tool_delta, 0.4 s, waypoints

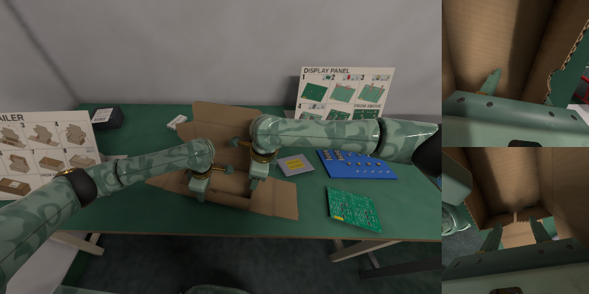R 112 464 295, -1 100 1, 25 -1 97, 57. L -59 536 288, 0 100 1, -25 1 -97, 59. Base. Camera 1350, 0 73 69, 100 0 0

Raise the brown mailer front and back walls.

R500499508501499502501 L499501494497500500501 B500500500
